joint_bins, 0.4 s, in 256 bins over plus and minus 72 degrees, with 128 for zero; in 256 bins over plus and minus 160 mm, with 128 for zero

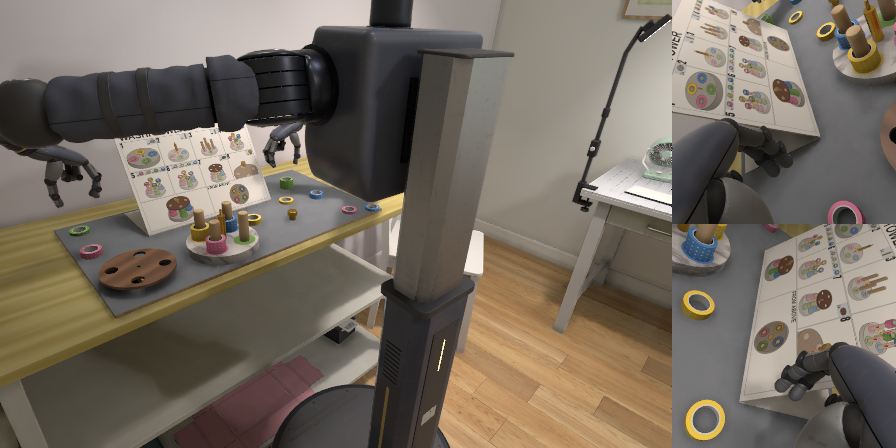R joints 66 39 -74 84 95 -58 -41, 568 -119 130, 0 1 -100, 24 97 0, 59, tips 15 10 124, 24 83 126, 6 84 125, -10 40 66, -21 39 60. L joints 76 67 -86 62 127 -76 -88, 530 460 162, 0 0 -100, -26 97 0, 59, tips 15 -10 125, 24 -84 125, 7 -84 126, -10 -40 66, -21 -39 60. Torso joints 766. Base. Camera -491 569 550, 67 -59 -45, -64 -77 4

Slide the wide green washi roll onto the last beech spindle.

128 118 129 91 141 124 97 156 128 128 128 128 128 128 128 128 128 128 128 128 128 128 128 128 128 128 129 128 128 128 157 128 128 128 128 128 128 128 128 128 128 128 128 128 128 128 127 128 128 128
